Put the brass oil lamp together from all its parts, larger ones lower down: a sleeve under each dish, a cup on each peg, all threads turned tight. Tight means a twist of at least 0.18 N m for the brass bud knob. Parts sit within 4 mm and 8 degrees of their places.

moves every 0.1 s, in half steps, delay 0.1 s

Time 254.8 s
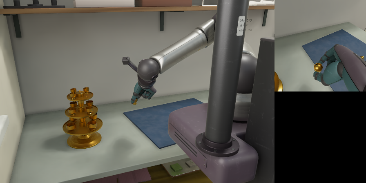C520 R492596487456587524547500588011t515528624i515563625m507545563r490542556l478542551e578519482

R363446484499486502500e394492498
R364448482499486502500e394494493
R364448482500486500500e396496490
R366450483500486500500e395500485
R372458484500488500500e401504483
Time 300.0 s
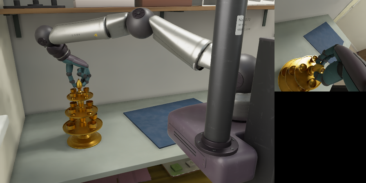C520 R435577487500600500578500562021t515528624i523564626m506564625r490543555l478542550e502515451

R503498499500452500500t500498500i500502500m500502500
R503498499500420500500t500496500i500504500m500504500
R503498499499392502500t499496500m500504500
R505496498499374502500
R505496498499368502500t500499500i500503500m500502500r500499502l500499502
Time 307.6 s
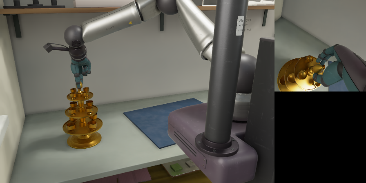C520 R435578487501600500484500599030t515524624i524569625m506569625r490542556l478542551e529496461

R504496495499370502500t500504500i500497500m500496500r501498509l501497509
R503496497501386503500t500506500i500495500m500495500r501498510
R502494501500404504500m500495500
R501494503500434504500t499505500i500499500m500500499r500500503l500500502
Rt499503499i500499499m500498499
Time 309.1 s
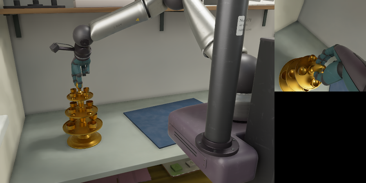C520 R435578486500600499468501595021t515528624i524563625m507565625r491540559l479540554e530493459

R503496499503638499500m499496499l500501498
R503498499501638498500t503513497r500501499
R503498497501624498500
R504498495501604498500t504512497r500501499l500501499
R506498496501562498500t502505499i500499500m500498499
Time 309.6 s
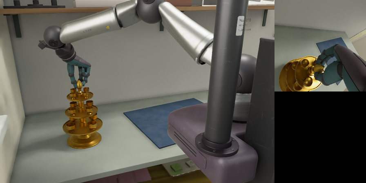C520 R435578487499600500554500584021t513528624i523563625m506565625r490541557l478541552e508505451

R504498495501516498500t500499500i500501500m501500500r500500501l500500501
R505498498498462499500t500496500i500502500m500502500r500499501l500499501
R505498498498418499500t500495500i500504500m500504500
R505498498498388499500
R503498497500372500500i500502500r500500501l501500501
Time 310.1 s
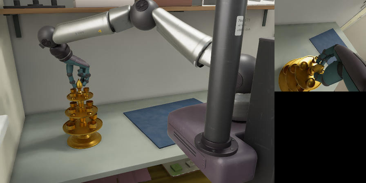C520 R435578487500600500566500575025t514526624i523565625m506567626r490541558l478541552e506507451

R504498495500366500500t501499500i500501500r500500504l500500503
R504498495500364500500t501500500i500501500r500499504l500499503
R504498495500364500500i500502500r500498503
R504498495499362502500r500499503l500500502
R504498495499364502500l501500502
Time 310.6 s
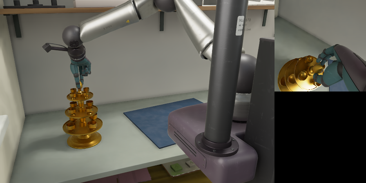C520 R435578487501600500480500598031t514523624i524569625m506570626r490540562l478540555e526494458

R503498497499366502500t501502500m501498500r500501504l501499504
R503494499501380503500t501505500i500496500m501495500e594568584
R502494501500398504500t501505500m500495500
R503494503500426504500t500505500m500497500
Rt500499500i500496500m500500499
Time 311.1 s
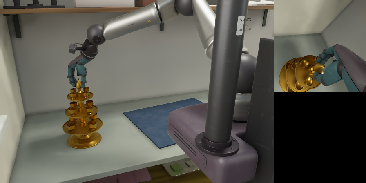C520 R435578486502600500417502555026t515526624i524568625m507567626r490540566l479539559e545500471

R504496502499488502500
R503498499499518502500i500496501
R502500496500550500500t500506499i500500499m500497500e459428443
R502500496500584500500t500509498i499499499m500496499r500500497l500501498e424390399
R503498499500608500500t501507499l501500497
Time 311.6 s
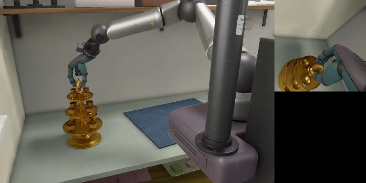C520 R435578486500600500409500542024t515526624i524564626m507566625r490540566l479539559e547502473

R502494501502626501500t502506499i499498500r500500497
R504494502502634501500t502507499i500497500m500495499r500500497l501500498
R504494502504638502500t502508498i500496499r500500497l500500498e388500427
R504494502504638502500t502509498r500500497l500500498
R503496499504638500500t502511498i499496499m499494498r500500497l500500498
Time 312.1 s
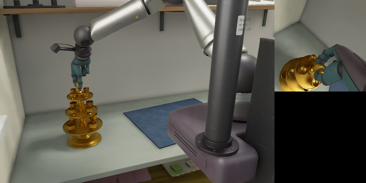C520 R435578486501600499456502590022t514528624i524565625m507565625r490540562l479539556e528489455

R503496499503638499500t502512497l501501498
R503496499501638498500r500501497l500501498
R503496497501628498500l500501498
R503496497501610498500
R504496495501580498500
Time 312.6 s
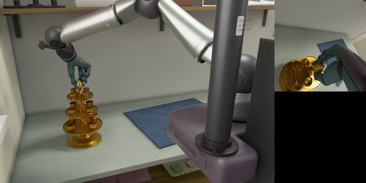C520 R435578487499600500551501586021t514528624i523563625m506564625r491540558l479540552e508501448

R504496495501548498500t503512497r499501499l500501499
hold
hold
Rt502511497r500502499
hold
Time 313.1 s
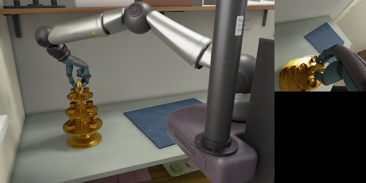C520 R435578487500600501578499563021t515528624i523564625m506565626r490541556l478541551e500511446

hold
hold
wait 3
R505494498499486502500t501505499i500498500m500496499
R505494498499466502500t499500500i500499500m500499500
R504494500499426502500t500498500i500502500m500502500
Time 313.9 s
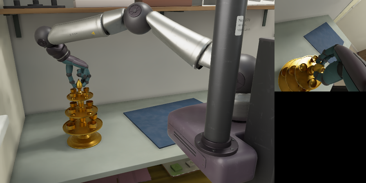C520 R435578486500600500577499563021t515528624i523565626m506565626r490543556l478541551e500510446

R504496500500392500500t500496500i500504500m500504500
R503498499500364500500t500496500m500504500
R504498495500352500500i500503500m500503500e611408524
R504498495500346500500t500499500r500499501l500499501
R505498493500350500500t499506500i500494500m500494500r500497510l501498509
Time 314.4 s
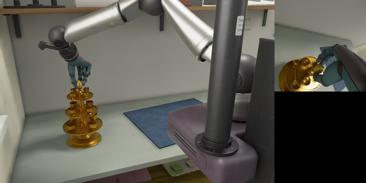C520 R435577487500600500531500595030t516524625i524569626m506569626r490543556l478541551e515495450

R505498493500370500500
R504496495502396501500i500494500m500494500r500499508
R503496497501434503500t500499499i500493499m500493499l500500502
R503496499501466503500t500504499i500496499m500497499
R503498497499500502500t500509498i499495499m500496498r500500498l500500498
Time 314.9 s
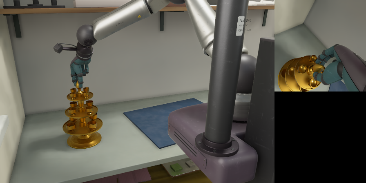C520 R435577486501600500444500583022t515527625i524564626m506564626r490540566l479539560e533488457

R503498497499530502500t500515497i499494498m500495497r500500497
R503498497500572500500l501500497
R503498499500610500500t501512497m500494497r500500497
R502498501500636500500r500500497l501501497
R503498499502648501500t503511497
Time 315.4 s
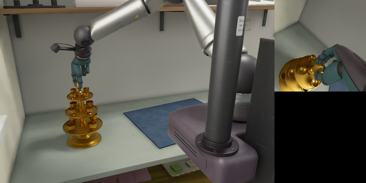C520 R435578486500600499465501594020t514528624i524563626m506564626r490540563l479539557e528488454

R503496499503652499500r500500497l500500498
R503496497503650499500t504512497l500500498
R503496497501632498500t504513497r500501497l500500498
R503498497501604498500
R503498497501568498500l500501498
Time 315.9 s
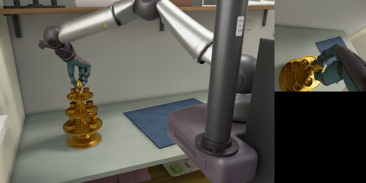C520 R435578487500600500557501582020t513528624i524562626m506564625r490540559l479540553e507502447

Rt505512497i498494498r499501498
R503496497
hold
Rr500502499l500501499
hold
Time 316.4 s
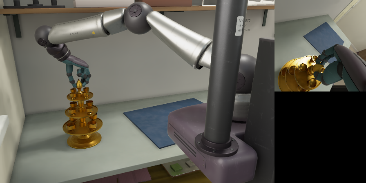C520 R435578486500600500578500562020t515529624i524564626m506564625r490541556l478541552e500511446

R503498499500498500500t502509498i499494498m500495498r500501500
R503498499500484500500t501503499i500498499m500498499r500499500l500499500
R503496499500466500500t500499500i500501500m500501500l500499501
R503496499499432502500t500497500i500503500m500503500r500499500
R503496499499402502500t500495500i500505500m500505500
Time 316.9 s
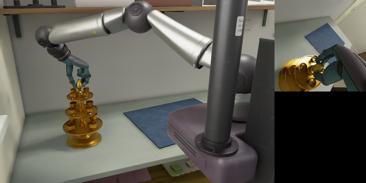C520 R435578486501600500574500567022t515528624i524565626m506565626r490542556l478541551e501509446

R505498498500380500500e591404517
R506498496500370500500t500498500i500504500r500499502l501500501
R506498496500366500500i500501500r500497503
R504498495500364500500r500499506l501498505
R504498495500362500500l500499504
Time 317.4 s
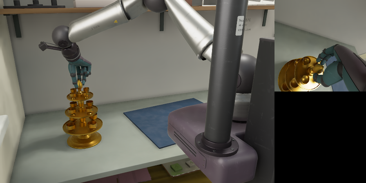C520 R435578487500600500510500599032t515523624i524570626m506570626r490540558l478541552e517493450

R504498495499362502500r500500503l500499503
R504498495499364502500r500500502l500500502
R503498497499368502500t500505500i500494500m500494500r500500504l501499504e611556601
R503496499500384504500
R503494503500404504500t500505500i500494500
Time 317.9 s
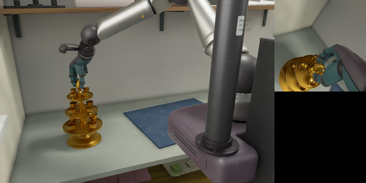C520 R435578486502600499428502569030t515524624i524569626m506569626r490540564l478539558e538490461

R503492503500438504500t500504500i500494500m500501499
Rt500505499i499496499m500496499l500501500
R504494502501486503500t501517495i498492497m500491496r500500498l500501498
Rt501523492i498490496m500488496r500500497l501500497
R504496502t501523492i498489496l501500497
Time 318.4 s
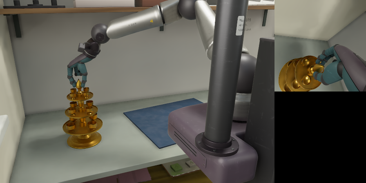C520 R435578486501600500406500533021t516528625i524563626m506565625r490540566l479539559e547502473

Rt501525490i498488495m500488495r500500497l501500497
Rt502528489i498486495m500487494r500500497
Rt502529488m499486494r500500497l500500498
Rr500500497l500500498
Rl500500498
R502496501500502500500r500501497l500501498
R502496501500512500500
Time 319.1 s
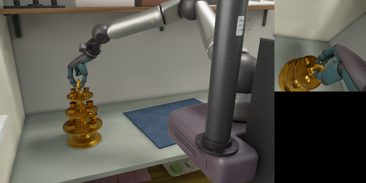C520 R435578486500600500405500532019t516530624i524563625m505564625r490540559l479539554e548502473

R502496501500526500500
R502496501500544500500t501528488r499501499l500501498
R502496501500560500500
R502496501500572500500
R502496501500578500500r500501499l500501499
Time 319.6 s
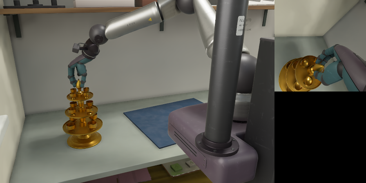C520 R435578486500600500415501553019t516530624i524563625m505564625r490541557l478541551e545496469

R504494502502580501500
R504494502502580501500
R504494502502580501500r500502499
R504494502502580501500
R504494500502580501500
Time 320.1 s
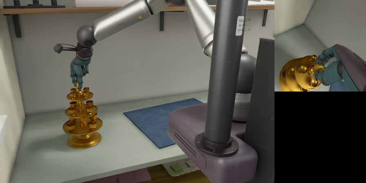C520 R435578486500600500448500585019t515530624i524563625m505564625r490542556l478542551e533489458

R504496500500580500500
R504496500500580500500
R504496500500578500500
R504496500501578498500
R504494500501578498500
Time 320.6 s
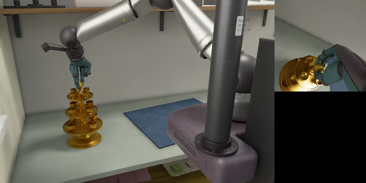C520 R435578486500600500503500600019t515529624i524562625m505564625r490543556l478542550e521492452

R505496498501580498500
R505496498500580500500
R505496498500580500500
R505496498500580500500
R505496498500586500500
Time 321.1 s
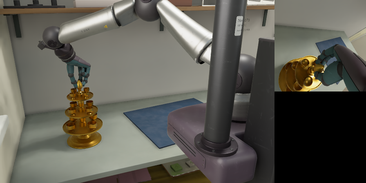C520 R435578487500600500553500585019t514529624i524562625m505564625r490543556l478542550e509501449

R505496498500588500500
R506496496500570500500
hold
Rt507529489
hold
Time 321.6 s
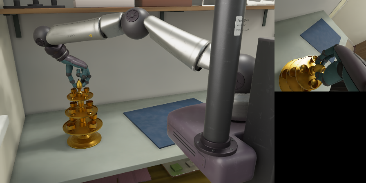C520 R435578487500600501585499553018t511530623i524561625m505565625r490543556l478542550e498515446

Rt508529489
hold
R505498498500500500500
Rt509529489
hold
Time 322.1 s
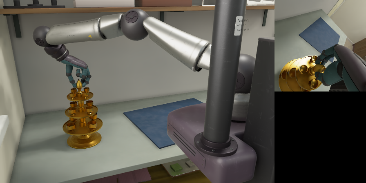C520 R435578487500600501586499551018t512529624i524561625m505564625r490543556l478542550e498516446

hold
R505498498500500500500
hold
Rt510530488
hold
Rt509528489m500486494
R505496498497490501500t504514496i498494498m500493497
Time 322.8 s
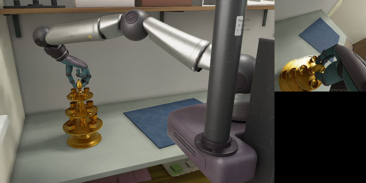C520 R435578487501600501586499551018t513529624i524561625m505564625r490543556l478542550e497516445

R504496495497474501500t499500500i500501500m500501500
R504494495497448501500t500498500i500502500m500502500
R504496495497418501500t500496500i500504500m500504500
R504496495498396499500t500495500i500506500m500506500r500498502l500499502
R503498497498382499500t502496500i499506500r500499504l500499503
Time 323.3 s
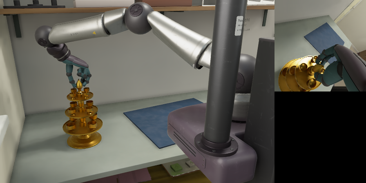C520 R435578487500600500573500568024t513526624i524564625m505567625r490543556l478542550e502509447

R504498495500378500500t502498500m501501500r500498507l501498506
R504498495500378500500t502502500i499499500l501498508
R504498495500386500500t501505500i500496500m501495500r500498507
R504498495500400500500r500499504
R504498495499428502500t500501500i500496500m500495500
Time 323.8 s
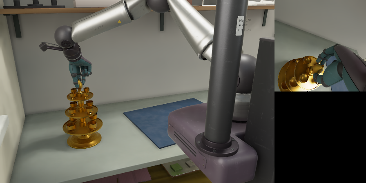C520 R435578487501600500504500600029t515525624i523568625m506569625r490541563l479539559e520494452

R503498497499458502500t500498500i500496500m500495500
Ri500496500m500495500
Rt501505499i500498499m500498499l500500499
Rt502518496i499493498m499493497r500500498l500500498
Rt503528490i498488495m499489494r500500497l501500497
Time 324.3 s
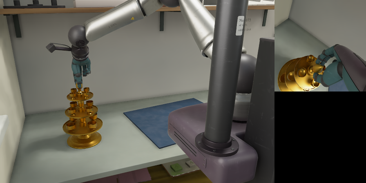C520 R435578487500600500473500596023t515525624i524564625m507564626r490540566l479539560e527490455

Rt503528490i498486495m499486494
Rt502520494i498488497m500489496r500500497l501501497
Rt501518495i498489497r500500497
Rl500500498
Rt502519494r500500497l500500498
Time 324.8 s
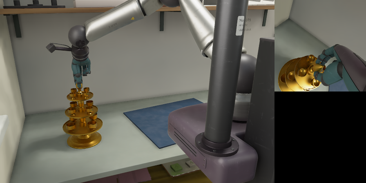C520 R435578486500600500473500596020t515529624i524563625m506563625r490540562l479540556e527490455

R503498497500508500500
R503498497500524500500r500501497l500501498
R503498497500538500500
R503498499502548501500
R503498499502552501500t503522493i498488496m499488495r499501498l500501498
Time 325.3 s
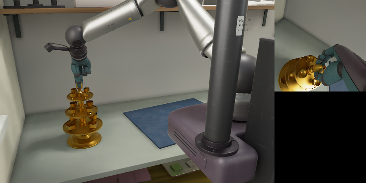C520 R435578486500600500484500599019t513529624i524563625m506564625r490541558l479541553e525491454

R503496497500554500500t505525491i498487495m499486494
R505496498500544500500t508528490i498486495m499484493r500501499
R505496498500530500500r500502499
Rt511528489
Rm499484492
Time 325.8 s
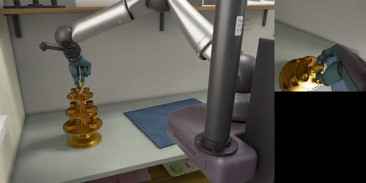C520 R435578486500600500511500599018t509529623i524561625m506564625r490542556l478542551e518494452

hold
hold
R505496498500504500500t512527490
R504496500500512500500
R504496500500522500500
R504496500500530500500t512528489
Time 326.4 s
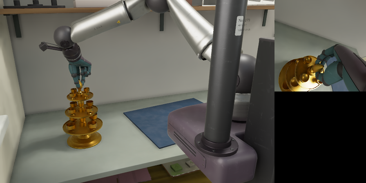C520 R435578486500600500515500599018t511530623i525562625m506564625r490543556l478542551e517495452

R504498500500536500500
R504496500500538500500t513528489i496486495
R505496498500536500500
R505496498501526498500
Rt514528489i497485494
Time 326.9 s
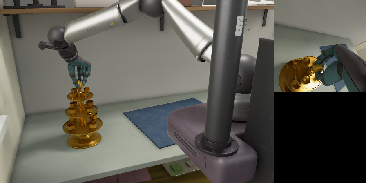C520 R435578486500600500536500593018t511530623i524562625m506564625r490543556l478542551e512498450

hold
R505496498500504500500
hold
Rt515528489
Rt511520493i498489496m499488495
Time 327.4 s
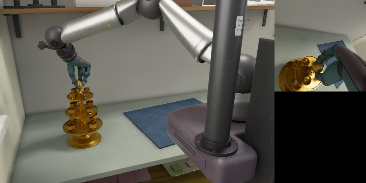C520 R435578486500600500541500591018t511530624i524562625m506564625r490543556l478542551e511500450

Rt503506499i499497499m500496499
Rt500499500i500501500m500501500
R503494499t500497500i500503500m500504500
Rt500495500i500505500m500505500
R503494499t502491500i500510500m500509500r500499502l500499501
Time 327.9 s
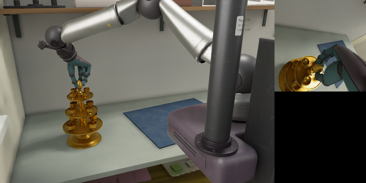C520 R435577486500600500542500591023t511527624i524565625m506566625r490543556l478542551e511500450

R503490499t503493500i499509500m500506500r500498506l501498505
R503470497t503496500i499505500r500498505l500498504
R506446496t502495500i500505500m500505500r500500505
R519432486t501486501i500514500m500515500r500499505l501498503
R539432475r500499505l501499503
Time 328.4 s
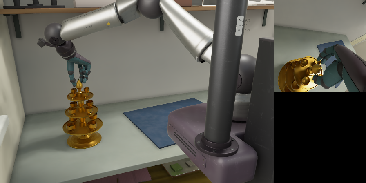C520 R435574486500600500542500591040t514519624i524574625m506574625r490541561l478539555e511499449

R567448455r500499503
R592464439
R610478428l500500501
R613486425
R604490432l500501501
